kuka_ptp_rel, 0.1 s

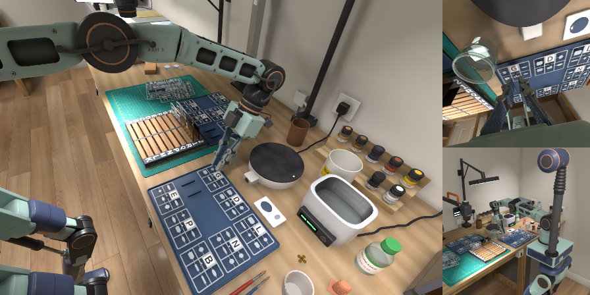R joints 5 81 -15 31 9 95 -13, 594 -113 853, -45 0 -89, 0 -100 0, 14. Torso joints 398. Base. Camera 337 -489 1338, 42 60 -68, 85 -52 6

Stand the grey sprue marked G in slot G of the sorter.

PTP_REL {A1 -0.18, A2 -0.68, A3 0.00, A4 2.36, A5 -0.04, A6 -1.62, A7 -0.26}
